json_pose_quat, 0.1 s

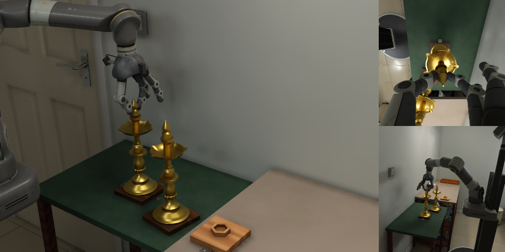R 563 -58 321, 6 -1 -100, 100 1 6, 16, tips 0 -20 176, 30 95 176, 0 19 178, -30 94 176. Base. Camera -629 -1249 1002, 71 57 -41, 62 -79 -3
{"arm": {"position": [0.563, -0.058, 0.321], "rotation": [0.021, 0.703, 0.711, 0.018], "gripper": 0.016, "thumb": [0.000, -0.020, 0.176], "index": [0.030, 0.095, 0.176], "middle": [0.000, 0.019, 0.178], "ring": [-0.030, 0.094, 0.176]}, "base": [0.000, 0.000, 0.000]}

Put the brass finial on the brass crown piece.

{"arm": {"position": [0.563, -0.057, 0.320], "rotation": [0.022, 0.700, 0.713, 0.018], "gripper": 0.001, "thumb": [0.000, -0.006, 0.170], "middle": [0.000, -0.004, 0.168]}}
